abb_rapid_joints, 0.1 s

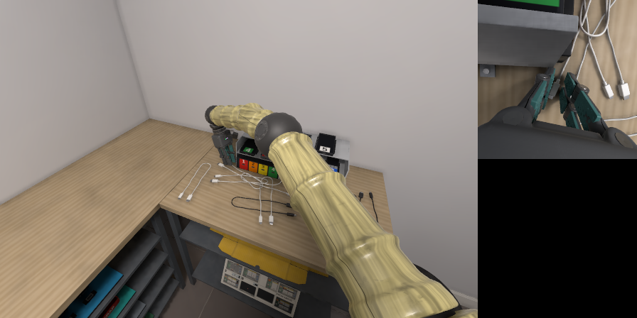R joints 99 -13 30 34 -38 -87 -23, 934 63 25, -20 -26 -94, -81 59 0, 21. Torso joints 587. Base. Head 1 38. Camera 136 1 648, 79 1 -61, 2 -100 0
MoveAbsJ [99.4,-12.9,30.2,34.1,-37.6,-86.8,-22.9], vmax, fine, tool0;
g_MoveTo 20.8;
Set_torso [586.6];
Set_base [0.0,0.0,0.0];
Set_head [1.0,37.6];

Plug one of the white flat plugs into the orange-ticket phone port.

MoveAbsJ [98.9,-12.9,30.1,33.9,-37.6,-86.9,-22.9], vmax, fine, tool0;
g_MoveTo 21.1;
Set_base [0.1,0.0,0.0];
